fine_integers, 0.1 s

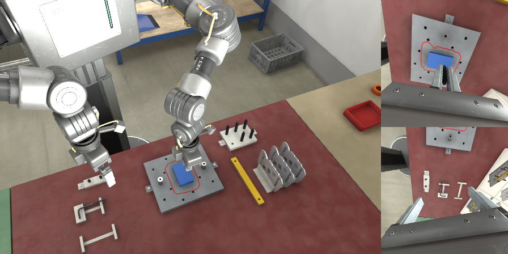R 464 -186 230, 0 0 -100, 100 6 0, 110. L 553 57 101, -1 0 -100, 96 -28 -1, 11. Camera 914 -245 911, -47 40 -79, 63 78 2
46388,-18565,22959,21485,22918,-98,11000,55250,5724,10135,-25096,-18790,50,1093

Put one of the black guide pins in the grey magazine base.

46424,-18597,22940,21492,22923,-91,11000,55290,326,9016,-25123,-18805,14,0
